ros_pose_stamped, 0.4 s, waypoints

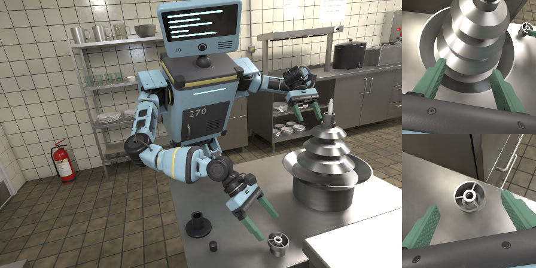R 717 -118 79, 65 33 -69, 46 -89 0, 90. L 522 251 275, 67 -23 -71, -33 -94 0, 65. Base. Camera 1120 -456 568, -87 35 -35, 41 91 -10
right_pose: {position: {x: 0.7165, y: -0.1182, z: 0.0793}, orientation: {x: -0.894, y: -0.216, z: -0.383, w: 0.091}}
right_gripper: {position: 0.0899}
left_pose: {position: {x: 0.5217, y: 0.2512, z: 0.2749}, orientation: {x: 0.911, y: -0.154, z: 0.378, w: 0.064}}
left_gripper: {position: 0.0645}
base: {forward: 0.0000, left: 0.0000, turn_left: 0.000}

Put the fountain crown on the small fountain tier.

right_pose: {position: {x: 0.7278, y: -0.1114, z: 0.0741}, orientation: {x: -0.892, y: -0.217, z: -0.386, w: 0.092}}
left_pose: {position: {x: 0.5216, y: 0.2509, z: 0.2753}, orientation: {x: 0.911, y: -0.155, z: 0.378, w: 0.064}}
base: {forward: 0.0001, left: -0.0001, turn_left: 0.000}
